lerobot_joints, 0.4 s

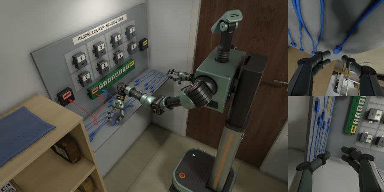R joints -30 11 131 2 -19 -8, 487 -244 940, 99 8 -14, 11 27 96, 26, tips 0 -22 145, 12 21 147, -12 21 147. L joints 44 -8 50 -51 -103 28, 604 332 852, -11 71 -70, -88 -39 -26, 27, tips 0 23 145, 12 -22 147, -12 -21 146. Torso joints 681. Base. Camera -164 1007 1849, 46 -63 -62, -83 -56 -5
{"right_j1.pos": -29.7, "right_j2.pos": 10.8, "right_j3.pos": 131.2, "right_j4.pos": 1.9, "right_j5.pos": -18.9, "right_j6.pos": -7.7, "right_grip.pos": 21, "right_thumb_x.pos": 0.0, "right_thumb_y.pos": -22.3, "right_thumb_z.pos": 145.2, "right_index_x.pos": 11.5, "right_index_y.pos": 21.1, "right_index_z.pos": 146.6, "right_middle_x.pos": -11.5, "right_middle_y.pos": 21.1, "right_middle_z.pos": 146.6, "left_j1.pos": 44.1, "left_j2.pos": -7.5, "left_j3.pos": 50.0, "left_j4.pos": -51.1, "left_j5.pos": -102.7, "left_j6.pos": 27.9, "left_grip.pos": 21, "left_thumb_x.pos": 0.0, "left_thumb_y.pos": 22.6, "left_thumb_z.pos": 145.2, "left_index_x.pos": 11.5, "left_index_y.pos": -21.7, "left_index_z.pos": 146.6, "left_middle_x.pos": -11.5, "left_middle_y.pos": -21.0, "left_middle_z.pos": 146.1, "t1.pos": 681.0, "forward.pos": 0.0, "left.pos": 0.0, "turn_left.pos": 0.0}

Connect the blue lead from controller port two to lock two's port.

{"right_j1.pos": -29.5, "right_j2.pos": 10.6, "right_j3.pos": 131.1, "right_j4.pos": 2.3, "right_j5.pos": -19.1, "right_j6.pos": -8.2, "right_grip.pos": 21, "right_thumb_x.pos": 0.0, "right_thumb_y.pos": -22.5, "right_thumb_z.pos": 145.3, "right_index_x.pos": 11.5, "right_index_y.pos": 21.4, "right_index_z.pos": 146.7, "right_middle_x.pos": -11.5, "right_middle_y.pos": 21.4, "right_middle_z.pos": 146.7, "left_j1.pos": 45.2, "left_j2.pos": -7.5, "left_j3.pos": 44.6, "left_j4.pos": -50.2, "left_j5.pos": -100.2, "left_j6.pos": 31.5, "left_grip.pos": 13, "left_thumb_x.pos": 0.0, "left_thumb_y.pos": 14.3, "left_thumb_z.pos": 143.4, "left_index_x.pos": 11.5, "left_index_y.pos": -14.6, "left_index_z.pos": 145.4, "left_middle_x.pos": -11.5, "left_middle_y.pos": -14.9, "left_middle_z.pos": 145.2, "t1.pos": 680.9, "forward.pos": -0.1, "left.pos": 0.0, "turn_left.pos": 0.0}
